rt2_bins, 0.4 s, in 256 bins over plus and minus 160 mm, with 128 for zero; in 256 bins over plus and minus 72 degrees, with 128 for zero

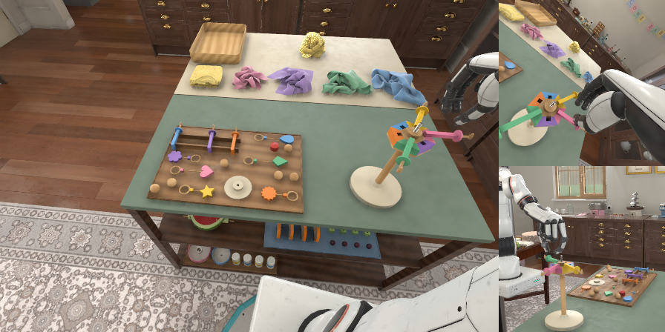R 598 -203 1120, 9 -4 -99, 97 21 8, 20, tips 21 46 176, 33 87 178, 9 87 177, -14 57 94, -30 56 84. Base. Camera 14 174 1513, 60 15 -79, 25 -97 0

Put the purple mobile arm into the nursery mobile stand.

0 133 199 134 129 128 149 218 127 126 128 128 128 129 128 128 129 128 128 128 128 128 128 128 128 128
